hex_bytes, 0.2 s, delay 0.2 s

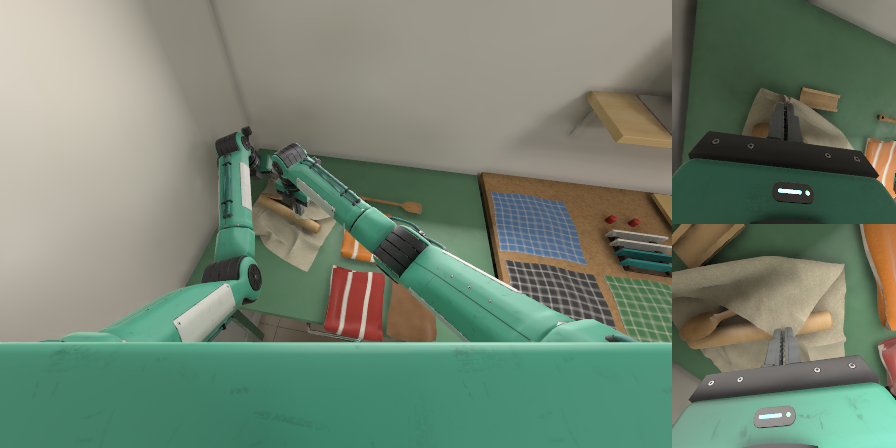R -118 662 511, 0 100 0, 86 0 -51, 4. L -225 644 652, 27 88 39, 96 -21 -17, 3. Base. Head 0 55. Camera 1505, 0 82 57, 100 0 0

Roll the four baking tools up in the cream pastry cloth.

804806814800800800EFC7EE80D7FD800800800F52800800800800800
